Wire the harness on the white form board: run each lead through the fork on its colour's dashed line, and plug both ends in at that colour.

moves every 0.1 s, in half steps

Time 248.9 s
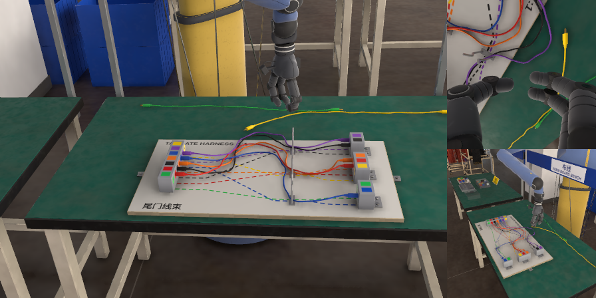C532 R538697620501600495461506592024t500476659i515523660m485523660e448562592

R424536556506470503500e445516511
R425538558506470503500e449512510
R430536553506474501500
R436536548504480501500
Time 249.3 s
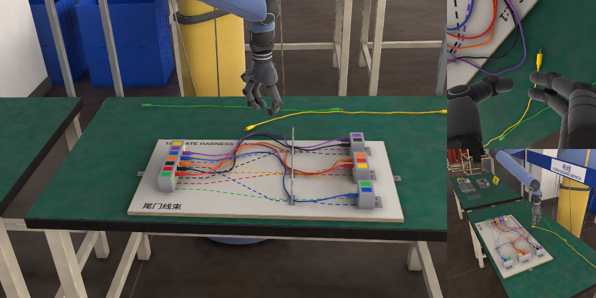C532 R523705631501600499444501583024t500476659i515523660m485523660e436565594

R446536539502488502500
R465528529502494502500
R480516517
R493506509
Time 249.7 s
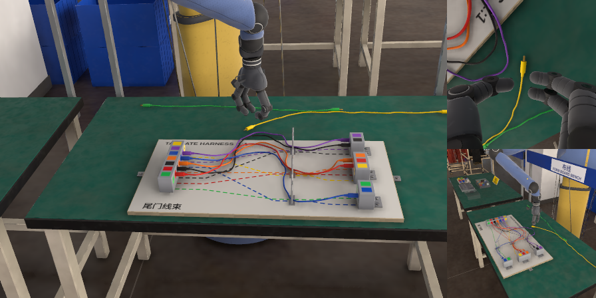C532 R514712637500600500439500579024t500476659i515523660m485523660e431569596

R499500506
hold
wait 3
R502498502
R504498501
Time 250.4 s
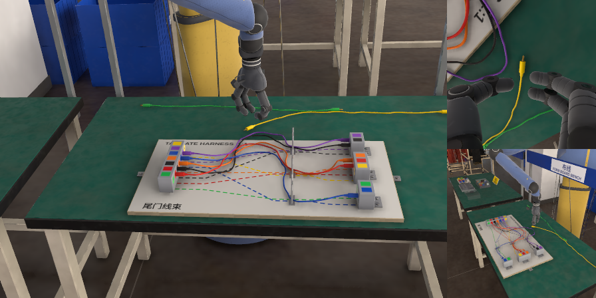C532 R515712637500600500439500579024t500476659i515523660m485523660e431570596

hold
hold
hold
R500512504
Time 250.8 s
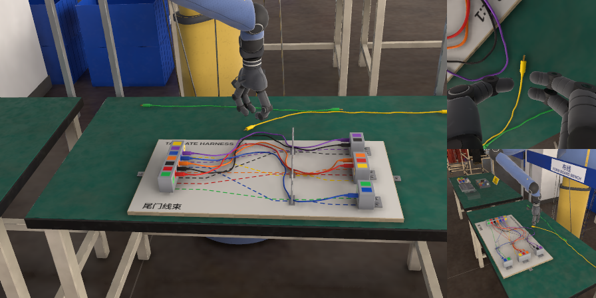C532 R515712637500600500439500579024t500476659i515523660m485523660e431570596

R500526504500502500500
R499536504500504500500e502518504
R498538502e502518504
R500530504498502498500e500516504
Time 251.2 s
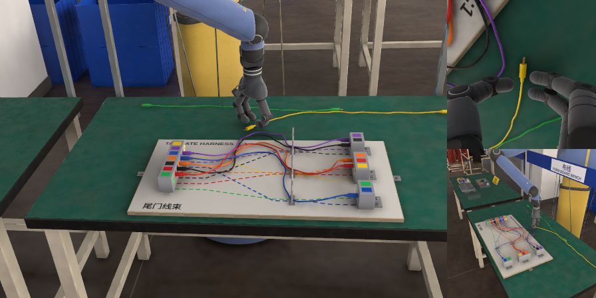C532 R515721637500600500440500580024t500476659i515523660m485523660e433574597

R498522502
R498516502
R500510504500500500500
R500504504
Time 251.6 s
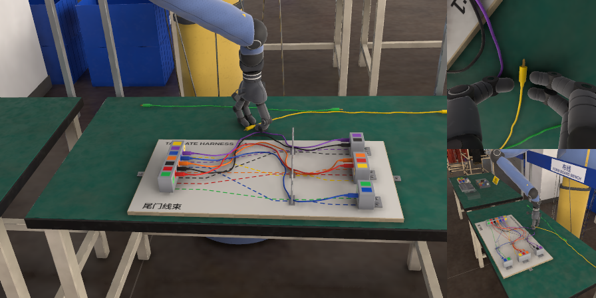C532 R515723637500600500441500581023t500476658i515522659m485522659e434576597

R500504504i500500501
hold
Rm500501501
Rt500504501i500497501m500497501
Ri500496501m500496501
Rt500504501
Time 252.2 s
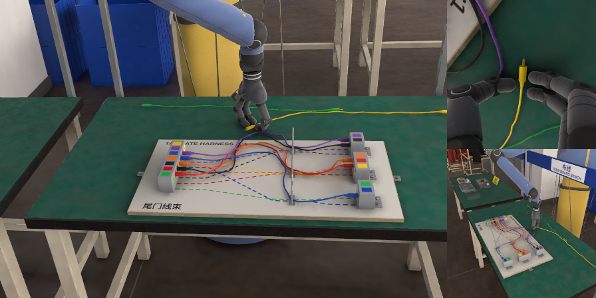C532 R515723637500600500441500581017t500479658i515520659m485520659e434576597

Rt500503501i500496501m500496501
Ri500496501m500496501
Rt500503501i500496501m500496501
Ri500496500m500496500
Rt500503500i500496500m500496500
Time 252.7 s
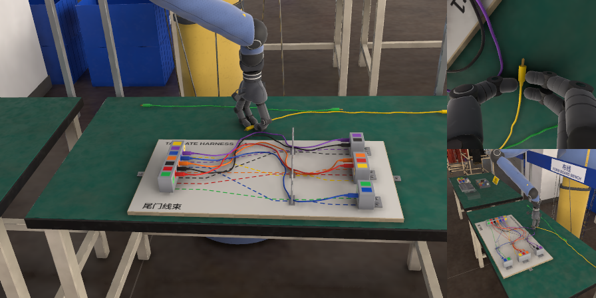C532 R515723637500600500441500581010t500482658i515515660m485515660e434576597

Rt500503500i500496500m500496500
Rt500503501i500496501m500496501
Rt500498501i500501501m500496501
Rm500496501
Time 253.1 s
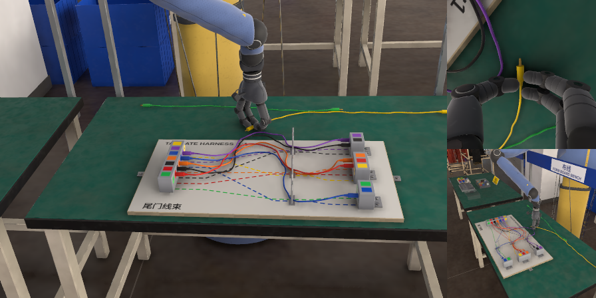C532 R515723637500600500441500581004t500485658i515512660m485510660e434576597

Rm500496500
Rm500496501
Rm500496501
Rm500496501
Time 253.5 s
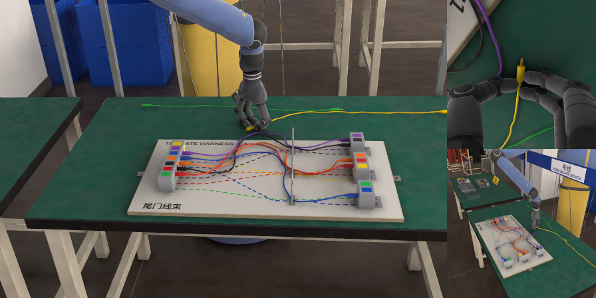C532 R515724638500600500441500580003t500483658i515512659m485506659e434576597

Rt500500501i500501501m500501501
Rt500505499i500497499m500498499
Rt500509496i500493497m500495497
Rt500512494i500491496m500492495
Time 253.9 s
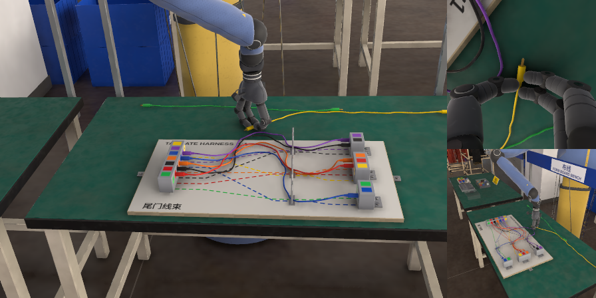C532 R515724637500600500441500581002t500485658i515512659m485505659e434576597

R500502502i500491496
R500494502t500510495
R500488502
R500482502t500509496i500492497m500493497
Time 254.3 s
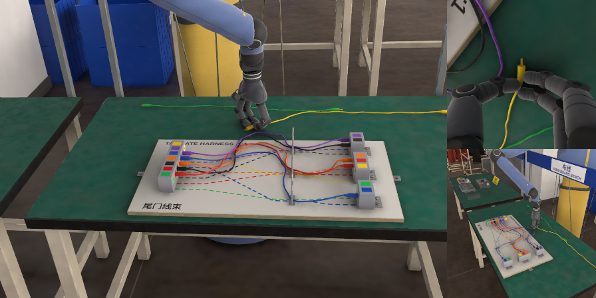C532 R515723637500600500441500581000t500487657i515511659m485504658e434576597

R500478504t500505497i500495498m500496498
R500474504t500504498i500496499m500497499
R500474502i500495499m500496499
R500484502
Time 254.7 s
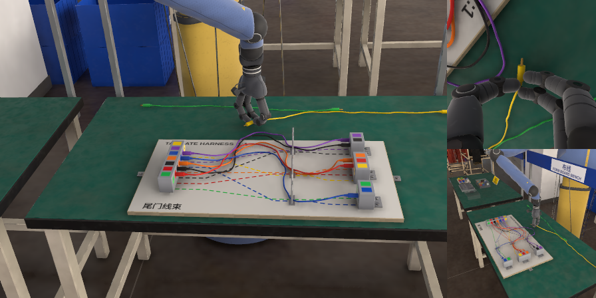C532 R515718637500600500441500581000t500486658i515512660m485505660e432573597

R500494502i500495498m500496498
hold
hold
R500490500498504500500t500507497i500494497m500495497
R498482496496510500500t500508496i500493497m500494497
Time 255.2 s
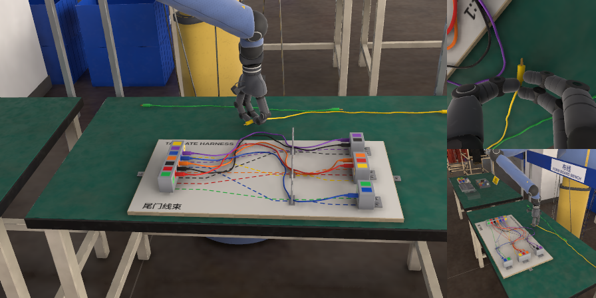C532 R515717637500600499442501581000t500486658i515512660m485504660e432573597

R487472490492516499500i500492496m500494496
R471464481488522498500
R450462474486528498500t500508495m500493496e441472511
R432464468484530500500e427470515
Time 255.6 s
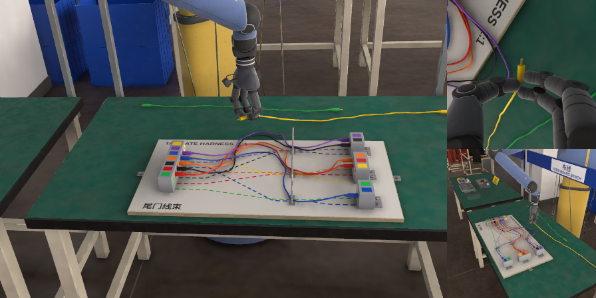C532 R508710632501600491456508589000t500486658i515511660m485504660e424568598

R423464465484530500500t500509495i500492496e416468521
R421466464486528498500t500511494i500490495m500492495e409468530
R424472457486528498500t500513492i500489494m500490494e415470533
R432482452484530500500t500510495i500491496m500493496
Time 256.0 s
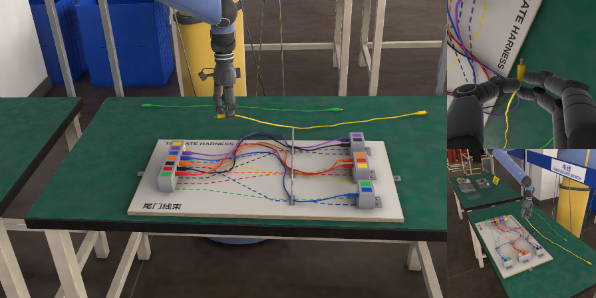C532 R491704623499598480477519595000t500487659i515511660m485504660e405561604

R448494438484530500500t500508495i500492496
R458506425484528500500t500510494i500491496m500492496
R464512420484528500500t500509495i500492496m500493496
R470516419486528498500t500510494i500491495m500492495
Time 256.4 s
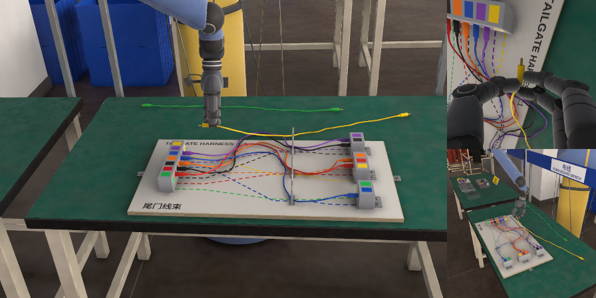C532 R481704609494596471496529596000t500487659i515511660m485504660e398560608

R473518429488522498500t500512492i500489494m500491494e491496505
R475522443490514499500t500514491i500488493m500489493e497502504
R483522460494508501500t500515490i500487493m500488493e494506503
R485522476t500517489i500485492m500487492e495508505
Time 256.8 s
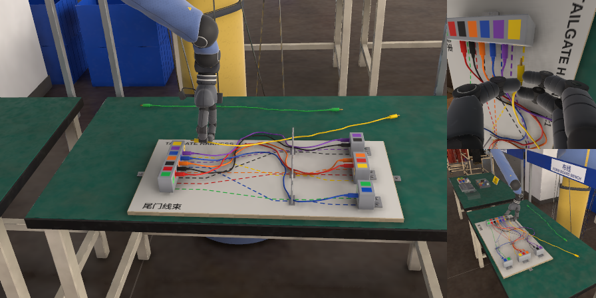C532 R475710593490593465510536593000t500487659i515511660m485503660e397560608

R490518485i500486492e494504503
R493510491t500513492i500489495m500490494
R498502498t500510494i500492496m500492496
Rt500509495i500493497m500493496
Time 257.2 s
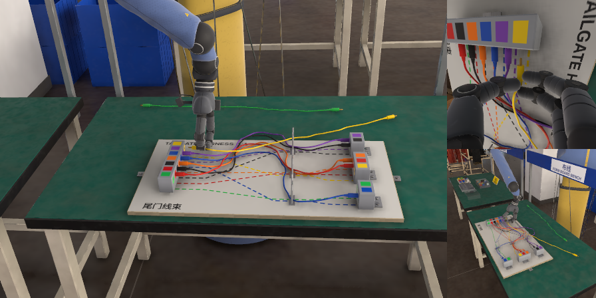C532 R473713590490593465510536593000t500487659i515510660m485503660e396561608

hold
Ri500492496
R500498502500500498500
R495498505499504494500t500510493
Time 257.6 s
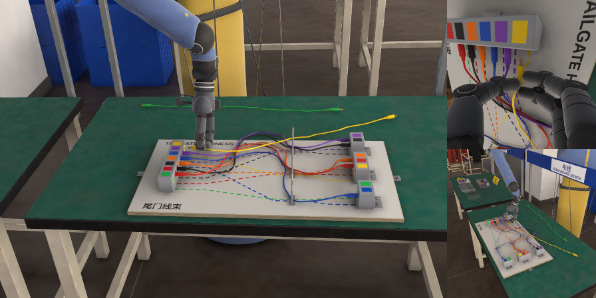C532 R473713590491593465510536593000t500487659i515510660m485503660e396561609

R489498507497508490500i500491495m500492495
R485496508
R485496506
R484498504500500498500
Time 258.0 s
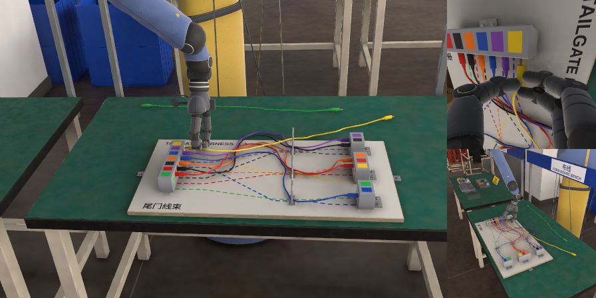C532 R470713591493593464515537592000t500487659i515510660m485503660e391560612

R482498504
Rt500512492i500490495m500491494
R489498505t500514491i500488494m500489493
Rt500516490i500487493m500488492
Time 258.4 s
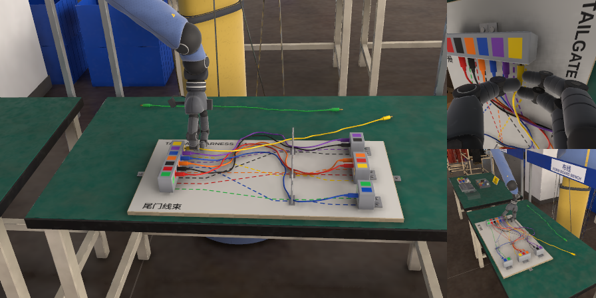C532 R469713591494593464515537592000t500487659i515510660m485503660e388559613

Rt500518488i500485492m500486491
Rt500520486i500483490m500484489
R488500503t500521485
R482502504
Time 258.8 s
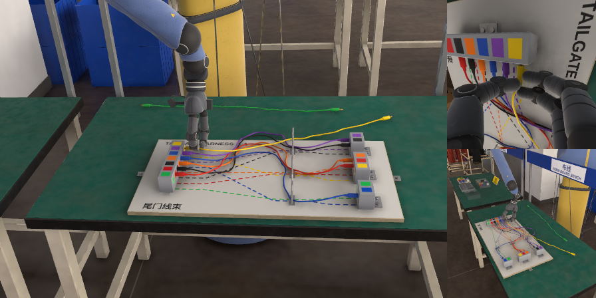C532 R468713591494593464516537592000t500487659i515510660m485503660e388559613

R472502505
R464504504
R468504504
R470506506
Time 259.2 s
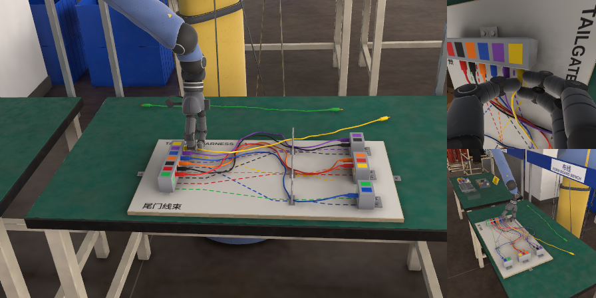C532 R467714591495593464515537592000t500487659i515510660m485503660e386559614

hold
hold
R482502504
R497500504
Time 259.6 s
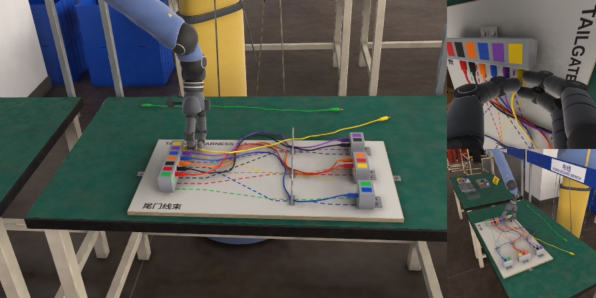C532 R467714591494593464515537592000t500487659i515510660m485503660e386559614

R500498504
hold
hold
R497498504t500519486i500484490m500485490
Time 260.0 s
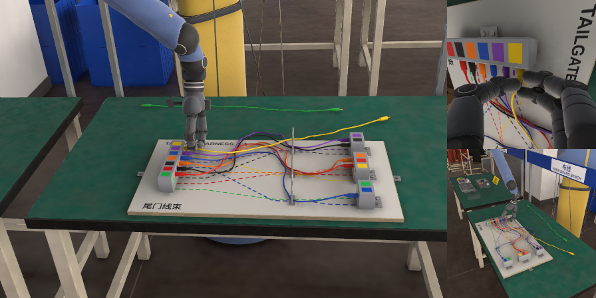C532 R467713591494593464516537592000t500487659i515510660m485503660e387559614

Rt500511491i500492494m500495494
Rt500497498i500505498m500511498
Rt500489499i500512500m500519500
R499498504t500488500i500513501m500520501
